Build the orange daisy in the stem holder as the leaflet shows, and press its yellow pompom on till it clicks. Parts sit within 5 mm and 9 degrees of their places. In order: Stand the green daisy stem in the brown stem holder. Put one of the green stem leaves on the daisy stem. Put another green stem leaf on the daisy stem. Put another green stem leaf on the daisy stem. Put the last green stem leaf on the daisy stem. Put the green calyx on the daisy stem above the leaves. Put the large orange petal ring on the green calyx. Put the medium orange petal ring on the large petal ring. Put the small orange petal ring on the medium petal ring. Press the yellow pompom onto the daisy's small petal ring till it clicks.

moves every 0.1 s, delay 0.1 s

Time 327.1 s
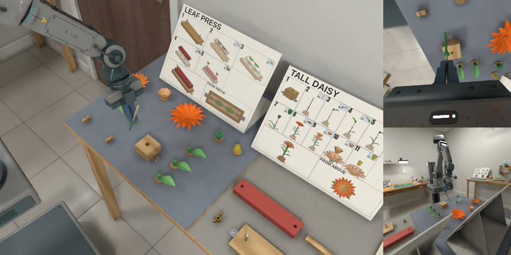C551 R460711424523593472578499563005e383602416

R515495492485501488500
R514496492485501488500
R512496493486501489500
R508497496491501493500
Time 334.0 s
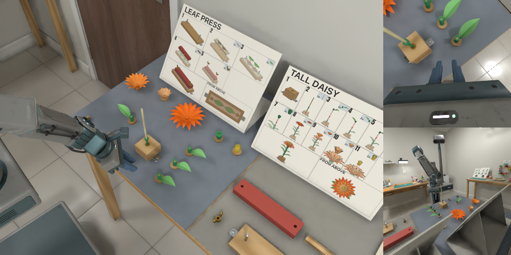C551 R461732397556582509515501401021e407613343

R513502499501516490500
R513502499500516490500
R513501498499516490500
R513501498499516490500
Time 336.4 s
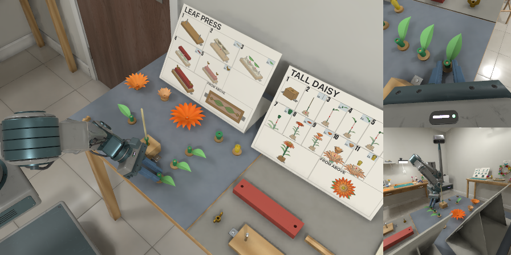C551 R478742394572567485478501402013e427634347

R500500500
hold
R500500500500500500494
hold
hold
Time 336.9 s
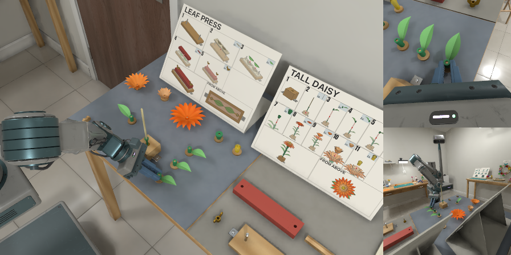C551 R478742394572567485478501402012e427634347

R500484500e491487498
R500468500e481473499
R497460502e475465502
R494460504e472464505
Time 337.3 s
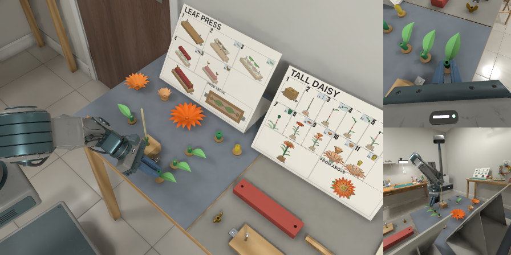C551 R477731394573567485478501402012e420625347

R491458505e468462508
R489456506500501500500e463461511
R487455510e460462514
R487454513e458464516
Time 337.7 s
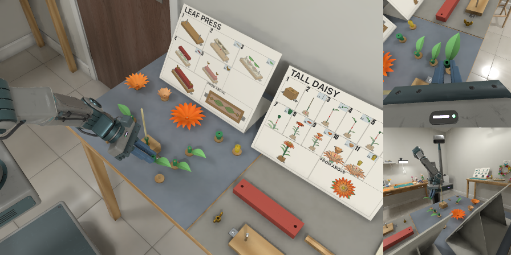C551 R473712397572567484478501402012e405608352

R489455517e459468519
R491457522e462473521
R493459527e467479521
R494461530e472485519
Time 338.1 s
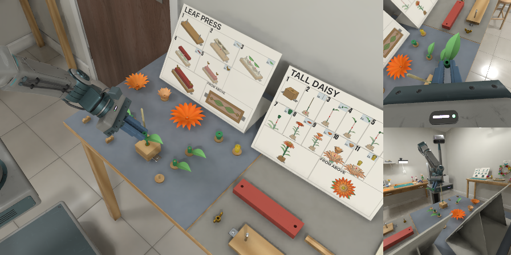C551 R469695405572567484478501402012e388596361

R496463532e480490516
R497466531e487493513
R498477521500499500500
R499490510
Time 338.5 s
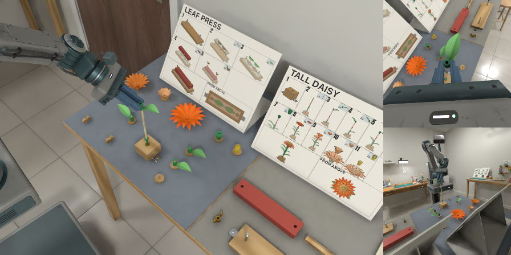C551 R467680418572567485478501402012e382593366

R501497503
hold
hold
hold
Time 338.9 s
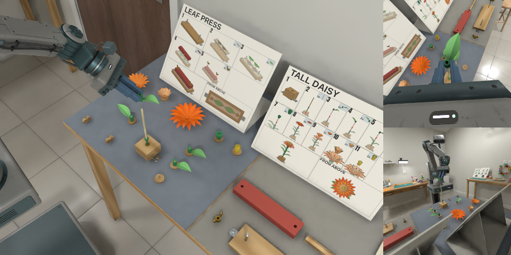C551 R467679419573567485479501402012e382593367

R499511500500503500500
R499521500500506499500
R500521500500505499500
R499515500
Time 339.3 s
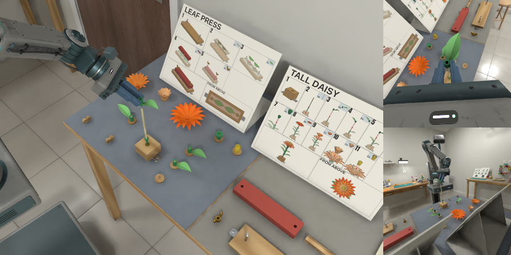C551 R466686419572567481473502404012e389596368

R499512500500501500500
R500513500
R500523501e522512499
R499532501e531518500
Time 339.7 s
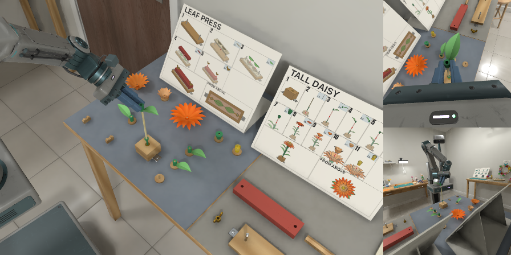C551 R466694420572567480472502404012e395599368

R500538501
R500538501
R500538501
R500537501e532526506
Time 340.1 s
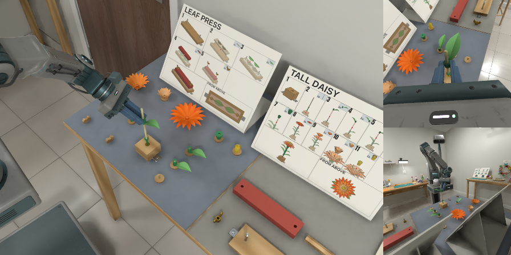C551 R466709420572567480472502404012e409608370

R500537502e531528506
R500536501e528527507
R500527501
R499516500
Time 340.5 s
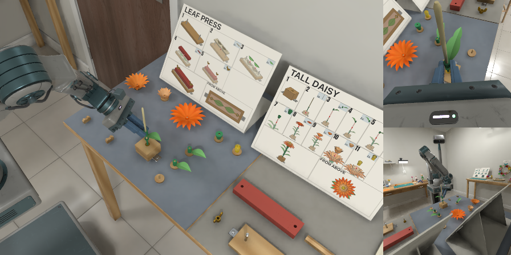C551 R467723421572567480472502404012e421619373

R499506500
hold
hold
R500500500500500500514
R500500500500500500508
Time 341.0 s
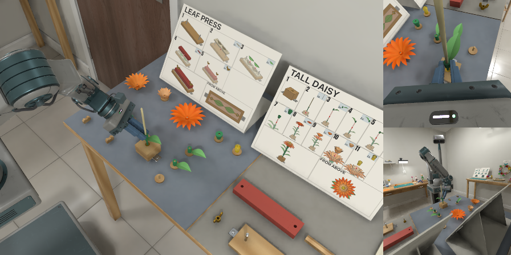C551 R467725421572567480472502404012e422620373

hold
hold
hold
hold
R487487505
